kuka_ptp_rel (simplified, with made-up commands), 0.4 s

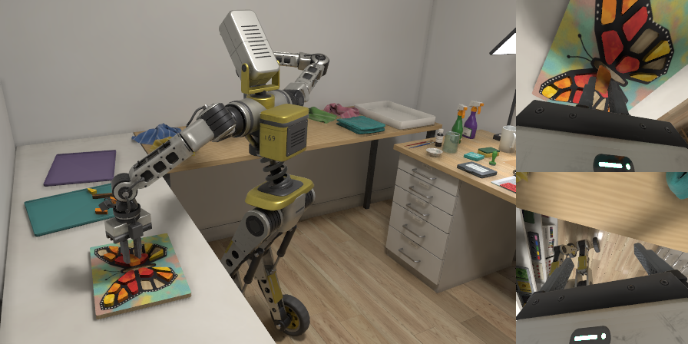R joints -8 110 27 120 -64 95 -142, 320 -338 257, 0 0 -100, 0 -100 0, 110. L joints 61 138 -104 92 114 -58 -64, -7 651 67, 1 0 -100, -13 -99 0, 24. Torso joints 392. Base. Camera -871 1253 750, 54 -74 -39, -80 -60 1

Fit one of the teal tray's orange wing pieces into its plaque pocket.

R: PTP_REL {A1 -0.05, A2 0.00, A3 -0.02, A4 -0.05, A5 -0.03, A6 -0.03, A7 -0.06}
L: PTP_REL {A1 8.61, A2 2.81, A3 -6.03, A4 -9.70, A5 -0.84, A6 -3.28, A7 -28.57}
L: GRIP(18.8)
